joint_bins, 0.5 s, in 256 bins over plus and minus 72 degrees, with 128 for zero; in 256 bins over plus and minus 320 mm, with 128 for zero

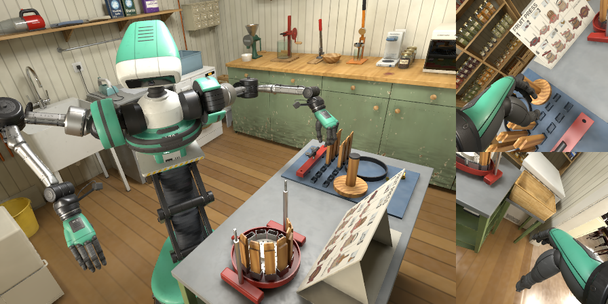R joints 25 116 -48 135 -119 20 -141, 367 -346 136, 0 -1 -100, 96 26 0, 96, tips 15 -12 123, 21 105 125, 4 106 125, -12 107 122, -28 104 102. L joints 110 128 -99 104 95 -59 -19, 289 619 199, 1 -1 -100, -99 -11 0, 23, tips 15 -27 125, 24 -66 125, 6 -66 126, -10 -40 66, -21 -39 59. Torso joints 257. Base. Camera 1110 -140 808, -81 30 -50, 41 91 -10

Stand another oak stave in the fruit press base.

128 129 128 128 129 128 128 255 128 128 128 128 128 128 128 128 128 128 128 128 128 128 128 125 132 130 110 121 132 140 63 128 128 128 128 128 128 128 128 128 128 128 128 128 128 128 127 128 128 128
